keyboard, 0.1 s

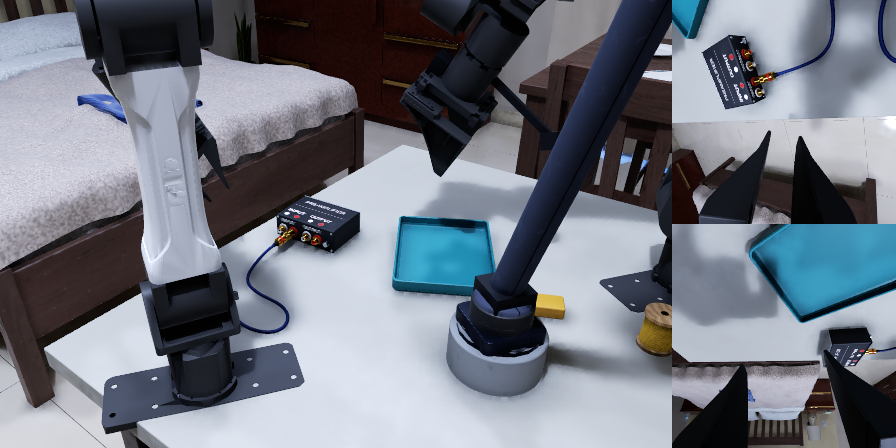R 155 322 752, -40 86 31, -48 9 -87, 75. L -164 337 691, 38 88 28, -81 46 -36, 26. Camera 442, -1 50 87, 100 1 0

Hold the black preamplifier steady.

R> a18 f2 s6 q1 L> d3 f1 w1 i2 e7
